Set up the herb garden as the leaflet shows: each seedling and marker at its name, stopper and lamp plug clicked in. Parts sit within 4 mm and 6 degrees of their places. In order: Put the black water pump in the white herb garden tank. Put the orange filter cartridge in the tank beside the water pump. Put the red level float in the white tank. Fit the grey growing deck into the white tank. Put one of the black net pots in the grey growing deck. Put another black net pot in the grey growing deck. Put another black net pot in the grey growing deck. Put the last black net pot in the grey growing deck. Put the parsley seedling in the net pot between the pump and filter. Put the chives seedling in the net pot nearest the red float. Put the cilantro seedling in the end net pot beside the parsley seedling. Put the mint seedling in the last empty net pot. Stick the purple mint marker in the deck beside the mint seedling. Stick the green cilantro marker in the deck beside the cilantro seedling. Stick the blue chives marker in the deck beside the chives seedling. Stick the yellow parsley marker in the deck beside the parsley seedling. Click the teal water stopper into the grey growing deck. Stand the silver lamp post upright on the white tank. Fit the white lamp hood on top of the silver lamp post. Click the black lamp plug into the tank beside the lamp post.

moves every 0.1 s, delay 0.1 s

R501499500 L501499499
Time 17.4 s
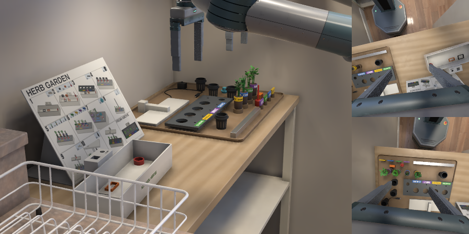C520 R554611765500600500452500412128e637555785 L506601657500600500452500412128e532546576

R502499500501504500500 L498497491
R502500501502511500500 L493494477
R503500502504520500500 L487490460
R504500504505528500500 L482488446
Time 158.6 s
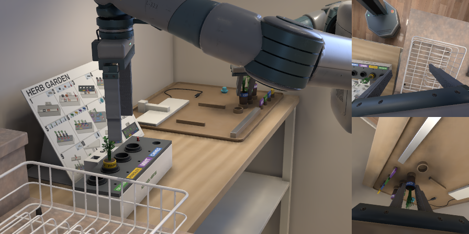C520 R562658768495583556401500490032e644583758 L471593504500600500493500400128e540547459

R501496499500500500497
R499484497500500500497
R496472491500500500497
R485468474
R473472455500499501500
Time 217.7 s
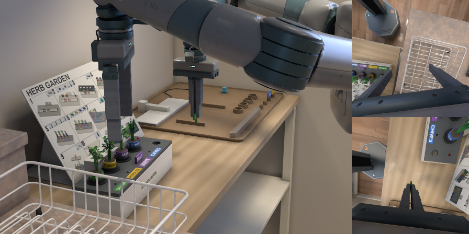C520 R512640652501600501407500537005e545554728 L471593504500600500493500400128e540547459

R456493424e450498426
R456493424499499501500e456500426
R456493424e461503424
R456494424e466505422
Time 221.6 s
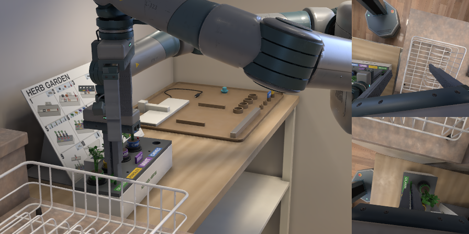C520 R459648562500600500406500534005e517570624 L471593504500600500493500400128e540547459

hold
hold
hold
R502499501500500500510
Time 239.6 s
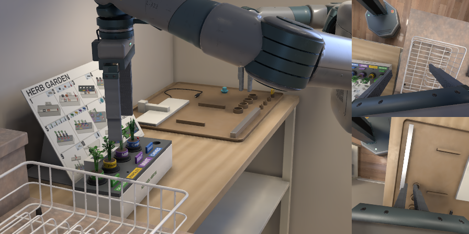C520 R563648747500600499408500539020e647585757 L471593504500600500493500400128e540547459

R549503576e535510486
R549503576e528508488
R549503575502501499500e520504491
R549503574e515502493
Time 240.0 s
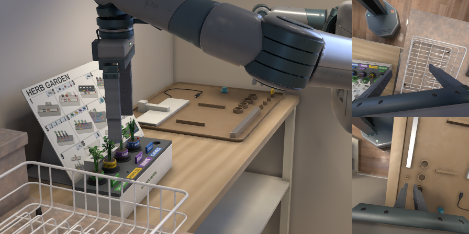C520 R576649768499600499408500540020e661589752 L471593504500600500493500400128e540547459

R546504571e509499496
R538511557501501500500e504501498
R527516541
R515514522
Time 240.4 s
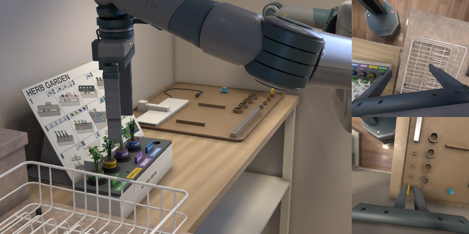C520 R593652794500600499409500541020e665590750 L471593504500600500493500400128e540547459

R507507511
hold
hold
R501499499
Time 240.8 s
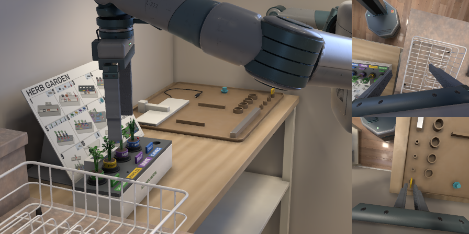C520 R597655800500600500409500541020e665590750 L471593504500600500493500400128e540547459

hold
R500504498
R498512496
R497519496
R498523497501500499500
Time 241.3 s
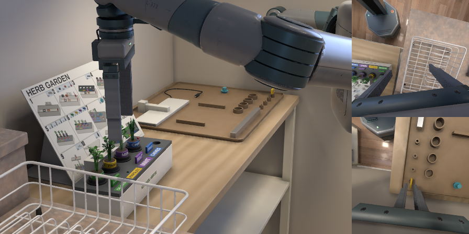C520 R596657800500600500409500541020e665590750 L471593504500600500493500400128e540547459

R499521498e496506501
R500517499e498505500
R501511499
hold
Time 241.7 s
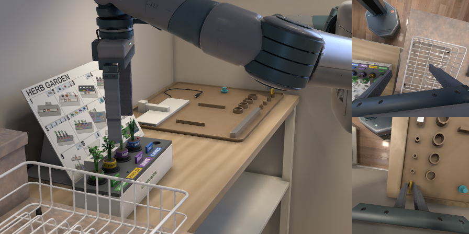C520 R595664799501600501409501541020e664591750 L471593504500600500493500400128e540547459

hold
hold
R500499499500500501480
hold
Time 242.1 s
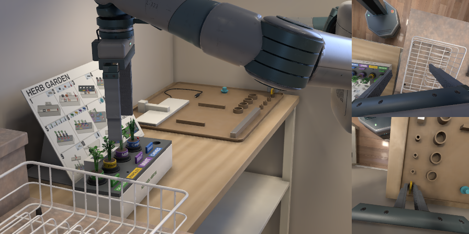C520 R596666799501600501409500542020e665592750 L471593504500600500493500400128e540547459

hold
R501499499
hold
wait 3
R501499497
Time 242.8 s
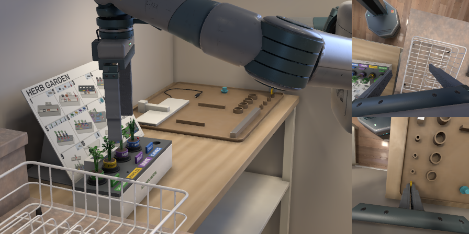C520 R596666799500600501409500542005e665592750 L471593504500600500493500400128e540547459

hold
hold
hold
R500483497
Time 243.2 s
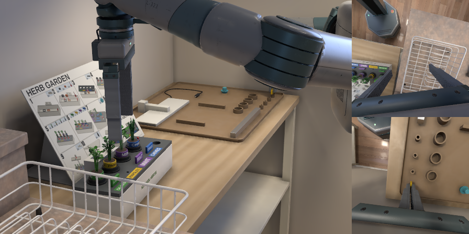C520 R596666799500600501409500542005e665592750 L471593504500600500493500400128e540547459

R498468495e498495502
R492456485e499492502
R484456472e498494502
R475464455e497496502
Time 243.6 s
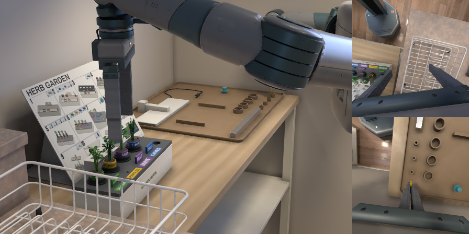C520 R594657797500600501409500542005e665591750 L471593504500600500493500400128e540547459

R466473441499499499500e490497505
R459482430e486497507
R456488424499499500500e478495510
R455492421499499500500e473493512
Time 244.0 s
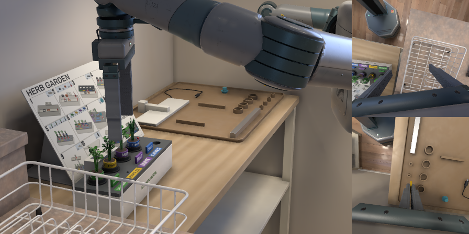C520 R583648778501600502409500541005e664589751 L471593504500600500493500400128e540547459

R455494420e467492514
R455494420e457488516
R455495421499499500500e449484517
R455494421e440480517
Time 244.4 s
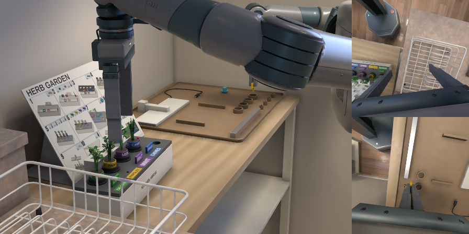C520 R568646752501600502408500540005e654587755 L471593504500600500493500400128e540547459

R454494420499499501500
R455494420499499501500
R454494420
R455495420
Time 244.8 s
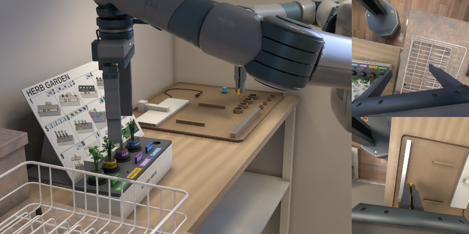C520 R552644727501600502408500539005e633579760 L471593504500600500493500400128e540547459

R455495420
R455495420499499500500
R454494420e398471476
R454494420e399473467
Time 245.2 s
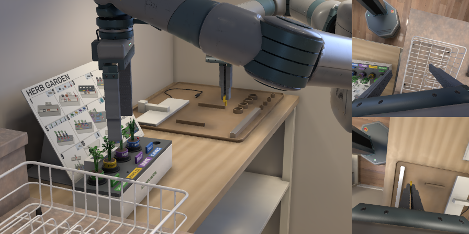C520 R537643701501600502408500538005e602569759 L471593504500600500493500400128e540547459

R454494420499499501500e403474459
R454494420e407478451
R454494420e413482446
R454494420499499500500e418487440
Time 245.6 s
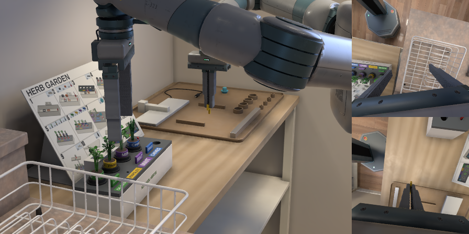C520 R522641676501600503407500537005e570560747 L471593504500600500493500400128e540547459

R454494420e425488436
R454494420e431492432
R454494421499499501500e438492428
R455495421
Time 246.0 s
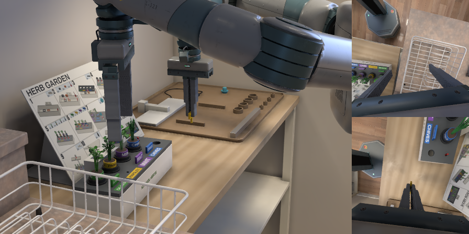C520 R507639650502600502407501537005e544555727 L471593504500600500493500400128e540547459

R455495421
R454495421
R454494421499499501500
R454494421
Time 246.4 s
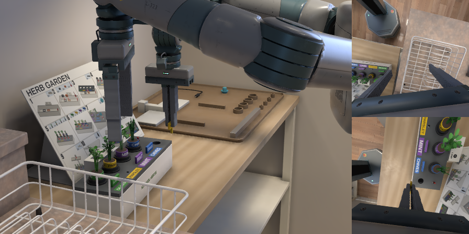C520 R492638624502600502407501536005e527554702 L471593504500600500493500400128e540547459

R454495422e472505414
R454495422499499502500
R455498424
R459506430
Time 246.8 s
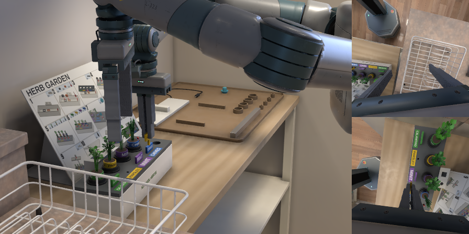C520 R476636598502600502406502535005e517556675 L471593504500600500493500400128e540547459

R465515441
R476525460
R486530478
R494524492
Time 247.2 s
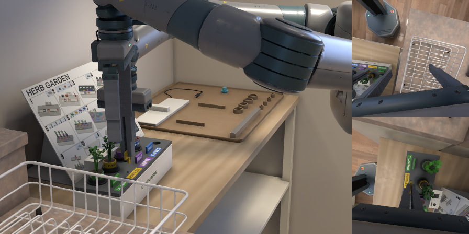C520 R466642579502600502406501534005e514562649 L471593503500600500493500400128e540547459

R498513499500500501500
hold
hold
hold
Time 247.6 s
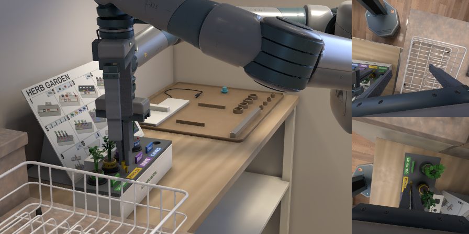C520 R465646578501600502406500534005e514566646 L471593504500600500493500400128e540547459

hold
R502503502
R503503503499500501500
R503505503
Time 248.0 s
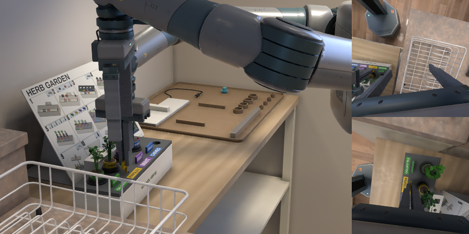C520 R465646578501600502406500534005e514566646 L471593504500600500493500400128e540547459

R503506503499500500500
R503507503
hold
hold
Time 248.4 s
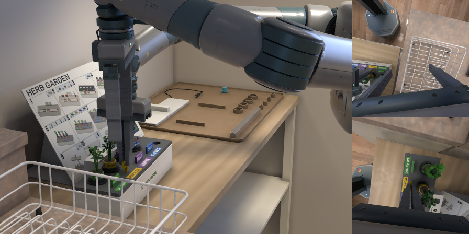C520 R465646578499600500406499534005e513565648 L471593504500600500493500400128e540547459

R503502502
R503498502
hold
R502497502
hold
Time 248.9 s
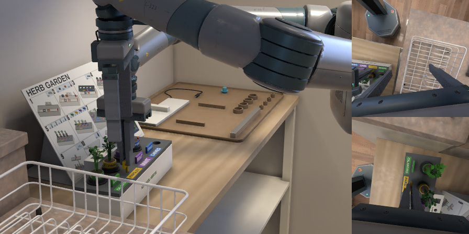C520 R465646579500600501406500534005e513565648 L471593504500600500493500400128e540547459

hold
hold
hold
hold
hold
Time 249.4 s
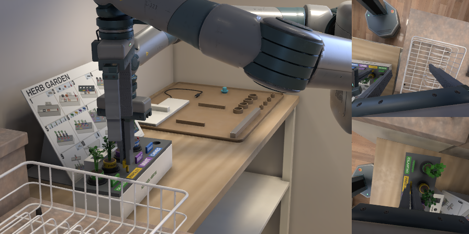C520 R465645579500600501406500534005e513565648 L471593504500600500493500400128e540547459

R501499503
hold
R501499503
hold
hold
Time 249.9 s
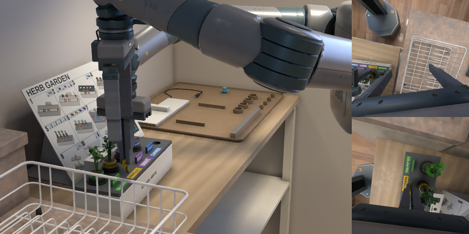C520 R465645579500600501406500534005e513565648 L471593504500600500493500400128e540547459

R502501501
R503502500
R503504500
R502504500
R502503501
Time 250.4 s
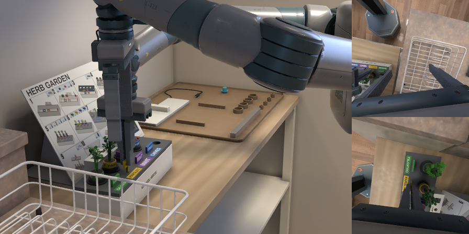C520 R465646579500600501406500534005e513565648 L471593504500600500493500400128e540547459

hold
hold
hold
R501504501
R501508501
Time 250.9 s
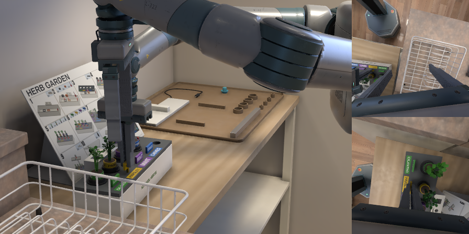C520 R466647579500600501406500534005e513566648 L471593504500600500493500400128e540547459

R501511501
R501509501
hold
hold
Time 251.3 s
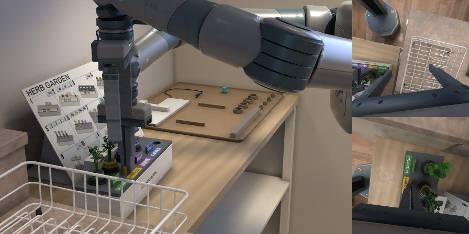C520 R466650579501600501406500534005e513568648 L471593504500600500493500400128e540547459

hold
hold
R502500501500500500510
hold
hold
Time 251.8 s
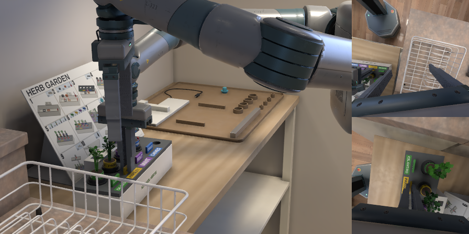C520 R466651579501600501406500534015e513568648 L471593504500600500493500400128e540547459

R501497501
hold
R501498501
hold
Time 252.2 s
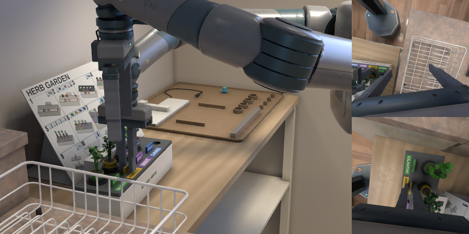C520 R466651579500600501406500534015e513568648 L471593504500600500493500400128e540547459

hold
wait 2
R502483501
R503467502
R507452507
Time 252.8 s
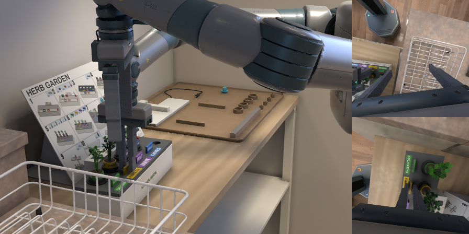C520 R466649579500600501406500534015e513568648 L471593504500600500493500400128e540547459

R514449514500500500517
R524453524
R534461534
R547474546
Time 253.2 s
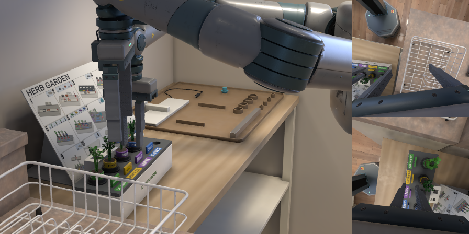C520 R469634582500600501406499534032e514557654 L471593504500600500493500400128e540547459

R556484555e514479570
R561494562500501499500e518484574
R563501565
R562506568
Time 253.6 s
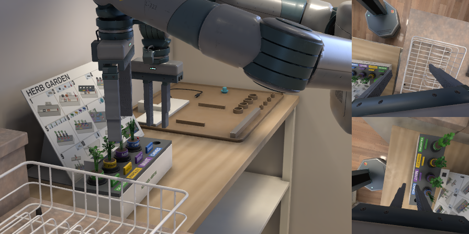C520 R487627601499600501406499535032e518549676 L471593504500600500493500400128e540547459

R559508570500501498500
R555508573
R552508576e540505574
R548508578e546507573
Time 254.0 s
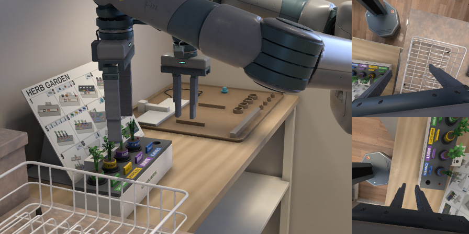C520 R506630624499600500407499536032e528548701 L471593504500600500493500400128e540547459

R544509580500501499500e553509572
R540509582e560514571
R536509583e567517569
R533509585501501499500e573520565
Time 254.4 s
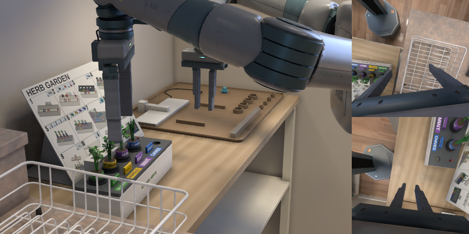C520 R520633650499600500407499536032e545551726 L471593504500600500493500400128e540547459

R529509586e578521559
R526508587501501499500
R522508588
R519508589501501499500
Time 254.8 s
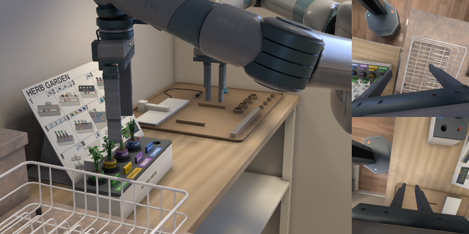C520 R529635678500600500407500537032e571557747 L471593504500600500493500400128e540547459

R516509590
R514509590
R513509590501501500500
R513508590
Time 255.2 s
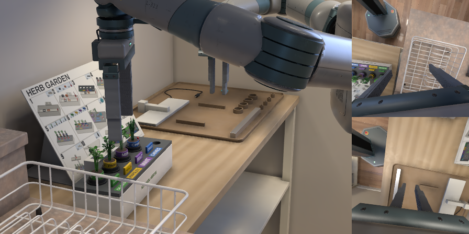C520 R533638707500600499407500538032e598567758 L471593504500600500493500400128e540547459

R512508590501501500500
R512508590
R512508591
R512508591502501500500
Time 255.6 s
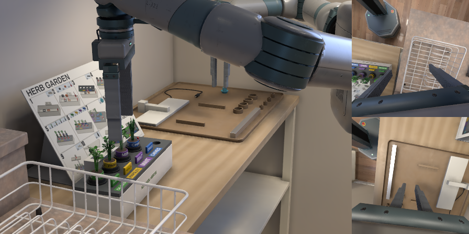C520 R537641736500600499408500539032e617573761 L471593504500600500493500400128e540547459

R513508591
R513508590
R513508590501501500500
R512508590
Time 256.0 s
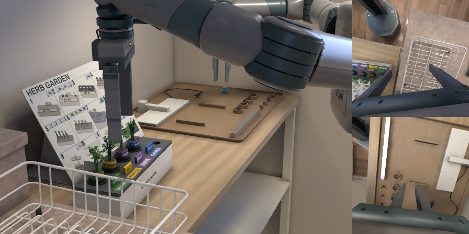C520 R540644765500600499408500539032e625576761 L471593504500600500493500400128e540547459

R512508590
R512508589502501500500
R512510588
R512515581502501500500e462493499 Le499500502
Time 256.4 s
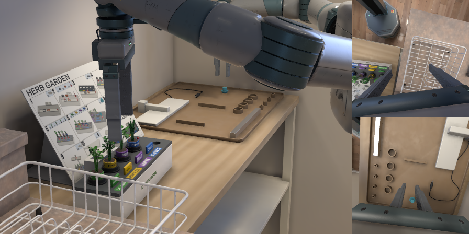C520 R544647795500600498408501540032e623575761 L471593504500600500493500400128e540547459

R510522570
R507530553
R506533538
R504525518
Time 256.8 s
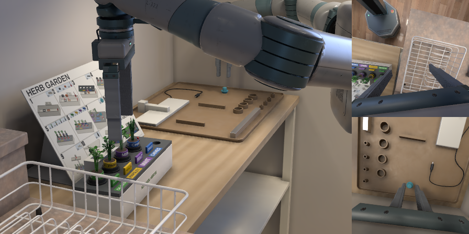C520 R546655816500600498409501541032e611574761 L471593504500600500493500400128e540547459

hold
hold
R501499500
hold
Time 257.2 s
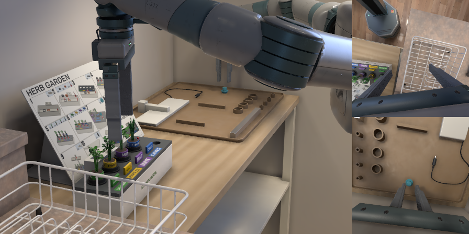C520 R547660819500600499409500541032e606575760 L471593504500600500493500400128e540547459

hold
R502510496
R504521494501501500500
R504525494
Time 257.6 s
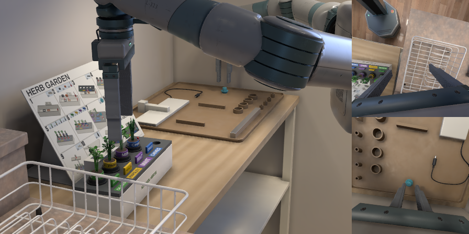C520 R547662819500600500409500541032e606575760 L471593504500600500493500400128e540547459

R503521497
R502513498
hold
hold
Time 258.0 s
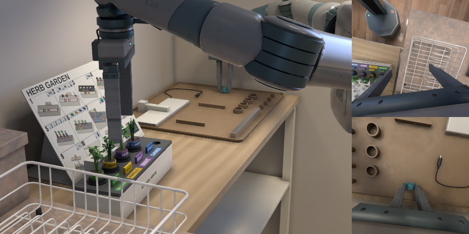C520 R548669818500600501409500542032e606576760 L471593504500600500493500400128e540547459

R501498499
R501498499500500500478
hold
hold
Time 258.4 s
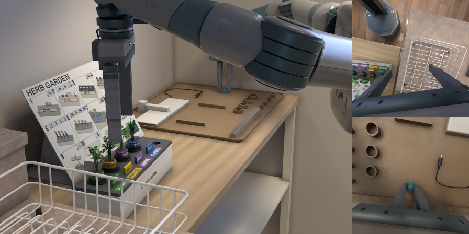C520 R548669818500600500409500542027e606577760 L471593504500600500493500400128e540547459

hold
hold
R501498499500500500493
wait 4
R501498498
R501497497
hold
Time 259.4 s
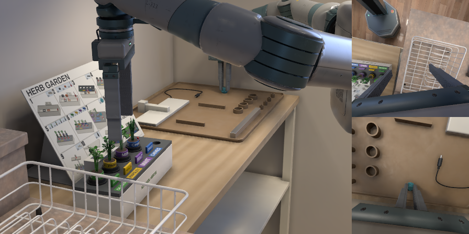C520 R548669818500600500409500542016e606577760 L471593504500600500493500400128e540547459

R501498497
hold
hold
hold
R498487492
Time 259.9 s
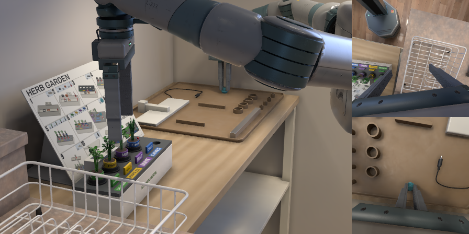C520 R548669817500600500409500542016e607577760 L471593504500600500493500400128e540547459

R495477483
R488473463
R482478445500499500500
R477484430
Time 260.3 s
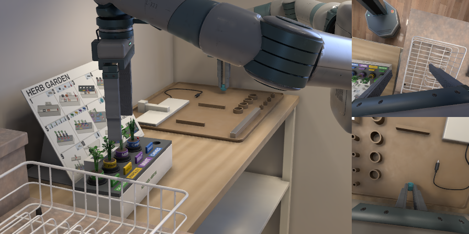C520 R546664813500600501409500542016e611575761 L471593504500600500493500400128e540547459

R474488423
R473490420499499500500
R473491418
R473491417499499500500
